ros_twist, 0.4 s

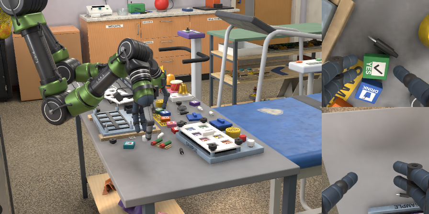R 378 -547 931, 0 0 -100, -4 100 0, 50, tips 0 -34 146, 12 33 147, -12 33 147. L 579 -23 823, 0 0 -100, 88 47 0, 50, tips 0 34 145, 12 -33 146, -12 -33 146. Base. Camera 69 -1721 1387, 28 91 -30, 95 -30 -3

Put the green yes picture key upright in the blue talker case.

right_twist: {linear: {x: 0.000, y: 0.000, z: 0.000}, angular: {x: 0.00, y: 0.00, z: 0.00}}
right_gripper: {position: 0.050}
right_thumb: {thumb_x: 0.000, thumb_y: 0.000, thumb_z: 0.000}
right_index: {index_x: 0.000, index_y: 0.000, index_z: 0.000}
right_middle: {middle_x: 0.000, middle_y: 0.000, middle_z: 0.000}
left_twist: {linear: {x: 0.001, y: 0.000, z: -0.003}, angular: {x: 0.00, y: 0.00, z: 0.00}}
left_gripper: {position: 0.042}
left_thumb: {thumb_x: 0.000, thumb_y: -0.011, thumb_z: 0.000}
left_index: {index_x: 0.000, index_y: 0.014, index_z: 0.000}
left_middle: {middle_x: 0.000, middle_y: 0.014, middle_z: 0.000}
cmd_vel: {linear: {x: 0.000, y: 0.000}, angular: {z: 0.000}}
